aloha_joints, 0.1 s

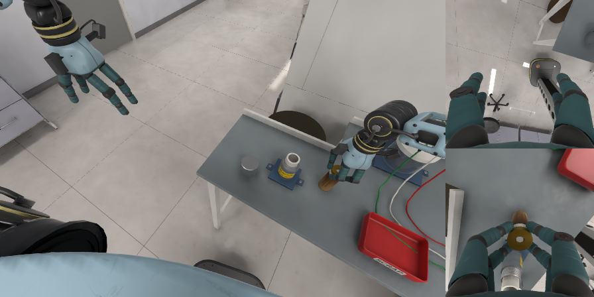R joints 99 46 -118 96 -86 68 40, 490 -224 101, 0 0 -100, -99 -14 0, 18, tips 19 -17 130, 19 17 130, -19 17 130, -19 -16 130. L joints 7 115 3 114 -63 88 -67, 378 389 316, 0 0 -100, 0 -100 0, 112, tips 19 66 131, 19 -66 131, -19 -66 131, -19 66 131. Torso joints 787. Base. Camera 123 22 616, 55 17 -82, 29 -96 0
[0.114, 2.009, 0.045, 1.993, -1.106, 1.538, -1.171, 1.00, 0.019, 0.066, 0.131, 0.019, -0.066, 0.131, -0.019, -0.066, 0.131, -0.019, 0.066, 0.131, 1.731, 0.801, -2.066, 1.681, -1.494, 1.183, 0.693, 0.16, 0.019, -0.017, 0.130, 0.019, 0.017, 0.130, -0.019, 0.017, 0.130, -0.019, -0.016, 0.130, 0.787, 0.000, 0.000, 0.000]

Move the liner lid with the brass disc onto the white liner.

[0.117, 2.008, 0.043, 1.995, -1.107, 1.538, -1.171, 1.00, 0.019, 0.066, 0.131, 0.019, -0.066, 0.131, -0.019, -0.066, 0.131, -0.019, 0.066, 0.131, 1.761, 0.817, -2.054, 1.703, -1.481, 1.214, 0.694, 0.03, 0.019, -0.006, 0.126, 0.019, 0.000, 0.123, -0.019, 0.001, 0.123, -0.019, -0.001, 0.124, 0.787, 0.000, 0.000, 0.000]
